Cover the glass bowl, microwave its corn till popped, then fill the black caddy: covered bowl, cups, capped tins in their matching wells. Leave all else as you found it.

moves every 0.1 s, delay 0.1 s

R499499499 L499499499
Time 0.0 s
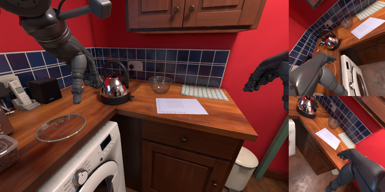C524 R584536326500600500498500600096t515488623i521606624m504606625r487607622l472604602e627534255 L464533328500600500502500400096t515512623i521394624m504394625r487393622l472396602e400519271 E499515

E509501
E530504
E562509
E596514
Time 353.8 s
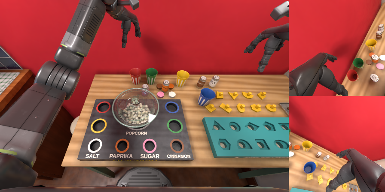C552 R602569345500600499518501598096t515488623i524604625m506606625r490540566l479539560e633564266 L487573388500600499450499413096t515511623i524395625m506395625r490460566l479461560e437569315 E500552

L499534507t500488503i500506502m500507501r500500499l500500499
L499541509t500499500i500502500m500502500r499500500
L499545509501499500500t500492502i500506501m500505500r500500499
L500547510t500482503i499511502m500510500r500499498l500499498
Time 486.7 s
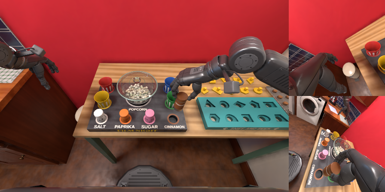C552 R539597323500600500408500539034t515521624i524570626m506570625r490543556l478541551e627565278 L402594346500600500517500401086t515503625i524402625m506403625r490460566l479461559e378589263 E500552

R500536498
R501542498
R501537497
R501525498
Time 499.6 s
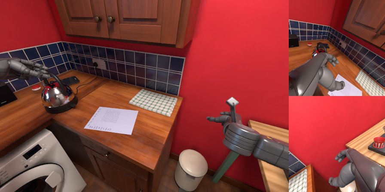C534 R584602352479557579597500526060t515509625i523584626m506584626r490540566l479539560e629578268 L402553364566557549560500420060t515490625i524416625m506416625r490460566l478461560e384594278 E500534

B538548582
B540550585
B540550585
B541552588
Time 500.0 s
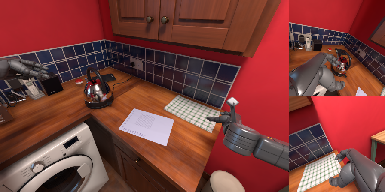C534 R585602352479558579597500526060t515509625i523584626m506584626r490540566l479539560e629578268 L402553364566557549560500420060t515490625i524416625m506416625r490460566l478461560e383593278 E500534

B541552588
B540552587
B540552587
B539551586
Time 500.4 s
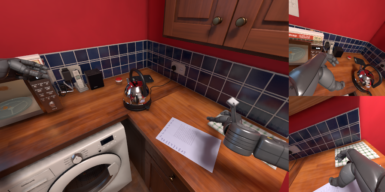C535 R585602352479558579597500526060t515509625i523584626m506584626r490540566l479539560e629578267 L402553364566557549560500420060t515490625i524416625m506416625r490460566l478461560e383594278 E500534

B539550584
B538548582
B537546578
B536544575
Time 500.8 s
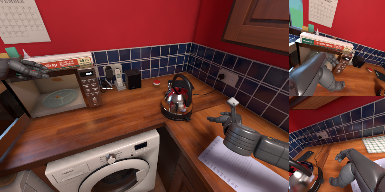C535 R585602352479558579597500526060t515509625i523584626m506584626r490540566l479539560e630578267 L402553364566557549560499420060t515490625i524416625m506416625r490460566l478461560e384593278 E500534

B534542571
B531538566
B529535561
B526531555
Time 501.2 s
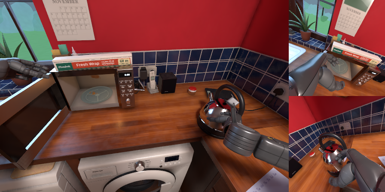C535 R585602352479558579597500526060t515509625i523584626m506584626r490540566l479539560e631578265 L402553363566557549560499420060t515490625i524416625m506416625r490460566l478461560e386593278 E500534

B524529549
B521525543
B518521537
B514517530
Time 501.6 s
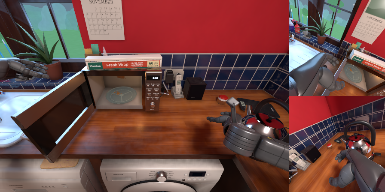C534 R585602352479558579597500525060t515509625i523584626m506584626r490540566l479539560e632578264 L402553364566557549560499420060t515490625i524416625m506416625r490460566l478461560e387594279 E500534

B511513523
B508509516
B505504508
hold
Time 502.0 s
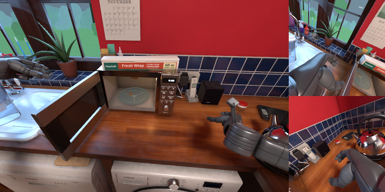C534 R585602352479557579597500526060t515509625i523584626m506584626r490540566l479539560e633578262 L402553364566557549560499420060t515490625i524416625m506416625r490460566l478461560e388593279 E500534

hold
hold
hold
hold
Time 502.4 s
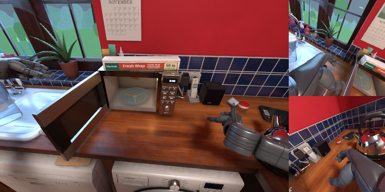C534 R585602352479557579597500526060t515509625i523584626m506584626r490540566l479539560e632578262 L402553364566557549560500420060t515490625i524416625m506416625r490460566l478461560e388594280 E500534

hold
hold
hold
hold
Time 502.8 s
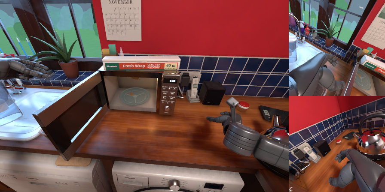C534 R585602352479557579597500526060t515509625i523584626m506584626r490540566l479539560e633578262 L402553364566557549560500420060t515490625i524416625m506416625r490460566l478461560e388594280 E500534

L502510498t500496500i500505500m500505500
L504522498
L505537497t500496500i500505500m500505500
L507546495t500496500i500503500m500503500
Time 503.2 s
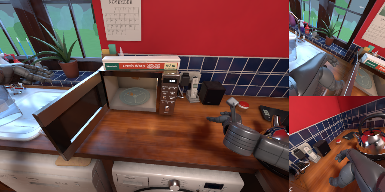C534 R585602352479557579597500526060t515509625i523584626m506584626r490540566l479539560e633578262 L403562363566557549560500420052t515487625i524420625m506421625r490460566l478461560e389600276 E500534

L513548493t500496500r500500499
L522544490501499499500t501483497i499508499m500508498r500500497l501500498
L536529487502497498500t500498500i500501500m500501500r500500499l501500500
L548514486502496497500t500502500r500500501
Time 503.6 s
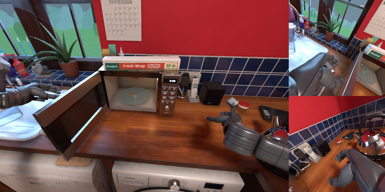C534 R585602352479557579597500526060t515509625i523584626m506584626r490540566l479539560e633578262 L412579360565556552562500422032t515474623i523426625m506426624r490460565l479461559e395615266 E500534

L556506488503495496500t500511501l500500501
L558505491504493496500t500509500r500500501
L557506495504492495500t500503500m500499500
L555506500504492495500
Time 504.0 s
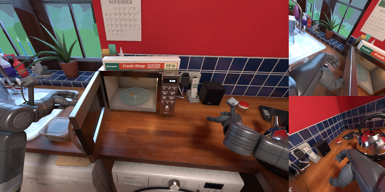C534 R585602352479557579597500526060t515509625i523584626m506584626r490540566l479539560e632578262 L435582357563549560569500428047t515485624i524423625m506423625r490460566l479461560e407624267 E500534

L554506505505492495500
L554506508505492495500
L554506511505492495500e549512508
L553506515505492496500e534504510
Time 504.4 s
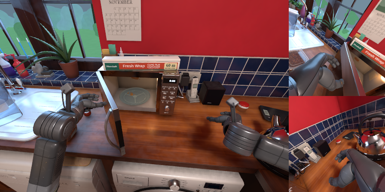C534 R585602352479557579597500525060t515509625i523584626m506584626r490540566l479539560e632578262 L461585361558539572578499437046t515484624i524423625m506423625r490460566l479461560e427631271 E500534

L551506519506492496500e518495516
L547506522506492496500e509489522
L540505523505493497500e507486524
L533504523504494498500e506484524
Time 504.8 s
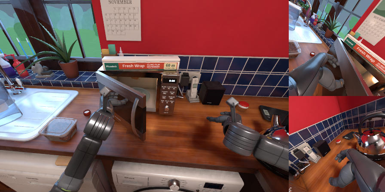C534 R584602352479557579597500525060t515509625i523584626m506584626r490540566l479539560e632578262 L478587369552531580584500445046t515484624i524423625m506423625r490460566l479461560e433627279 E500534

L527504523503495498500e505483524
L524503523503496497500e504481524
L521502522503496498500e504480523
L518502521503496498500e508483519
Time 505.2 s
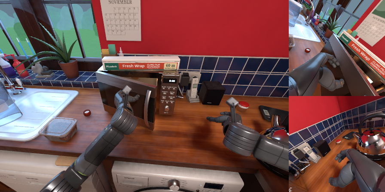C534 R584602352479557579597500526060t515509625i523584626m506584626r490540566l479539560e632578262 L489588380547526584587500451046t515484624i524423625m506423625r490460566l479461560e435619288 E500534

L514502517502497498500e512490513
L511502513502498499500
L508501511502498499500
L507500511502498499500
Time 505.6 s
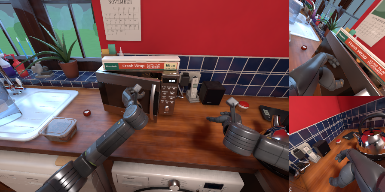C534 R584602352479557579597500526060t515509625i523584626m506584626r490540566l479539560e632578262 L494590387544522587589500455047t515484624i524423625m506423625r490460566l479461560e440616292 E500534

L507500512501498499500
L507501513501498500500
L507501513501498499500
L506500512502498499500
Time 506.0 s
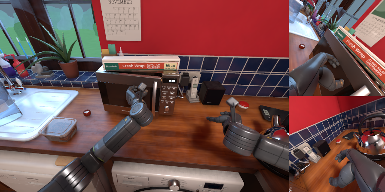C534 R584602352479557579597500526060t515509625i523584626m506584626r490540566l479539560e632578262 L497590392542520589591500458047t515484624i524423625m506423625r490460566l479461560e445614294 E500534

L505500510
L504500508501499500500
L502500508501499499500
L502500509
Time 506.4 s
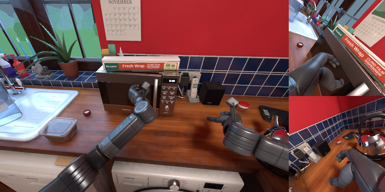C534 R584602352479557579597500526060t515509625i523584626m506584626r490540566l479539560e632578262 L499590396540518590592500460046t515484624i523424625m506423625r490460566l479461560e449613296 E500534

L503500510501500500500
L505501512500500500500i501498501e505492506
L505501511i501497501
Li502496501
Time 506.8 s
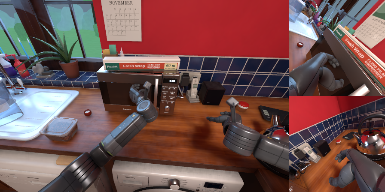C534 R585602353479557579597500526060t515509625i523584626m506584626r490540566l479539560e633578263 L500590399537517591593500462045t515484624i523425624m506423625r490460566l479461560e451611299 E500534

Lt500499500i502495502
hold
L504501510i502495502
L504501511i502494502
L504501512i503494502
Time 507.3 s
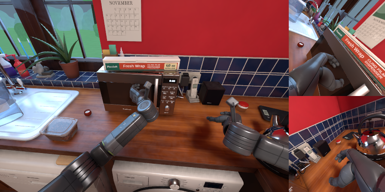C534 R585602353479557579597500526060t515509625i523584626m506584626r490540566l479539560e633578264 L500590399537517591593500463045t515484624i523425625m506423625r490460566l479461560e452611299 E500534

L503501511i502496501
hold
hold
hold
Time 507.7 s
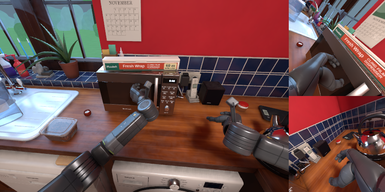C534 R585602353479557579597500526060t515509625i523584626m506584626r490540566l479539560e632578263 L500590400537517591593500462045t515483624i524424626m506423625r490460566l479461560e452610299 E500534

L502500500i501495500
L501500490
L497500477
L494499464i500501500e486516487
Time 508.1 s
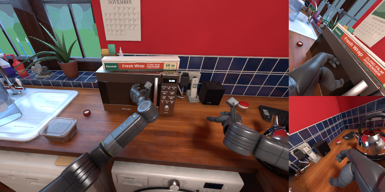C535 R584602352479558579597500525060t515509625i523584626m506584626r490540566l479539560e632578261 L500591394539518590592500461048t515483624i525419626m506423625r490460566l479461560e449613294 E500534

L493498460i499503500e487515486
L495497463e491513487
L497499473i499502500e495510490
L498500482e497507494
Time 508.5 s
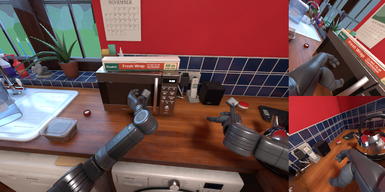C534 R584602352479557579597500526060t515509625i523584626m506584626r490540566l479539560e632578262 L499591381539518590592500460046t515483624i524422626m506423625r490460566l479461560e445619290 E500534

L498500491
hold
hold
hold
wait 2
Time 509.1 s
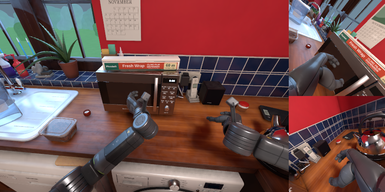C534 R584602352479557579597500526060t515509625i523584626m506584626r490540566l479539560e632578262 L498591378539518590592500460046t515483624i524422626m506423625r490460566l479461560e444620289 E500534

L498499499
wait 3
Lt500502500i500497499
Lt500514501i500484498m500491500r500500504l500500501
Lt499532497i499468493m499474497r498491529l501501514
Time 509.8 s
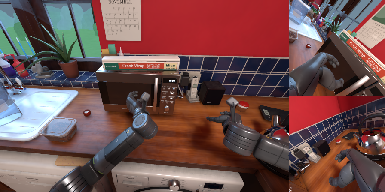C534 R584602352479557579597500526060t515509625i523584626m506584626r490540566l479539560e632578262 L498591378539518590592500460048t515484624i524421625m506422625r490460566l479461560e444620289 E500534

Lt499543488i498460487m498458489r496456548l497480540
Lt499537485i497465485m498461487r496420536l492438539
Lt499524485i498477487r497423513l489416510
Lt501510491i499489493m499486491r502449491l491435487
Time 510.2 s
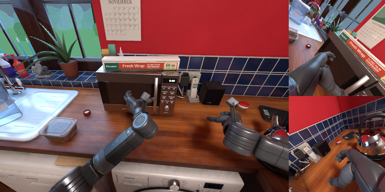C534 R584602352479557579597500526060t515509625i523584626m506584626r490540566l479539560e632578262 L498591378539518590592500460096t514532612i521374610m504377614r486391614l471407605e444620289 E500534

Lt501505495r502480491l499472483
Lr502491494l501491490
L493500498500501501500t500499501i500502502m500500501r500498499l502497496
L484502497498503504500i500502501
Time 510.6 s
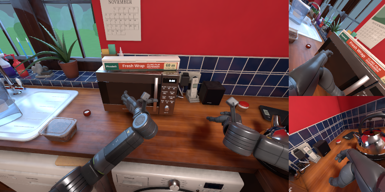C534 R584602352479557579597500526060t515509625i523584626m506584626r490540566l479539560e632578262 L497591378540518590592500460096t515536607i521370608m504370609r488370605l470376585e443620289 E500534

L472505497495506508500
L462508497494509511500l500500501e452497494
L456510496493511513500e442493491
L454510496492512514500e441489489
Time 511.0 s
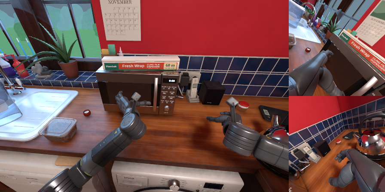C534 R584602352479557579597500526060t515509625i523584626m506584626r490540566l479539560e632578262 L486594377545529584587508451096t515535608i521372608m504371610r487371606l470376585e425619286 E500534

L454510496492512514500e443485486
L455510496492511514500e444480485
L456510496492511513500l500500499e447476483
L455510496492511514500e449472482
